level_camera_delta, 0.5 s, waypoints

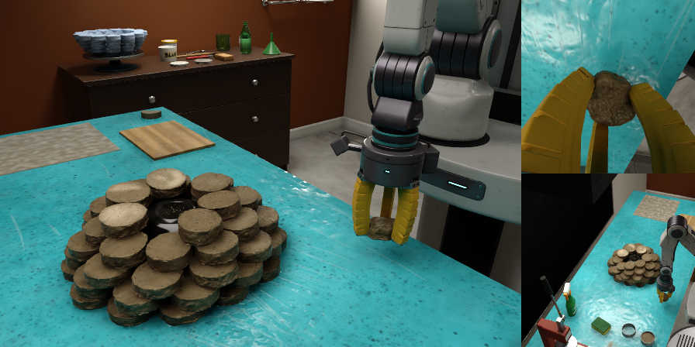R 190 362 569, 0 100 0, 40 0 92, 43. Camera 1218, 0 42 91, 100 0 0

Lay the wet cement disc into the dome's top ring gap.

R422429486500496500497
